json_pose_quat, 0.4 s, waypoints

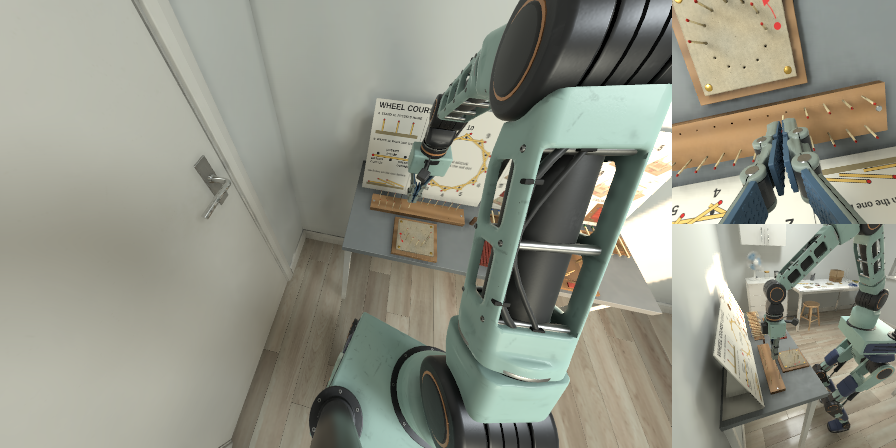R 507 171 93, 1 -1 -100, -31 95 -1, 1. Camera -18 169 648, 48 26 -84, 47 -88 0
{"arm": {"position": [0.507, 0.171, 0.093], "rotation": [0.003, -0.156, 0.988, -0.005], "gripper": 0.001}}

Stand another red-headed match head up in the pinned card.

{"arm": {"position": [0.463, 0.110, 0.117], "rotation": [-0.002, -0.340, 0.940, -0.003], "gripper": 0.000}}
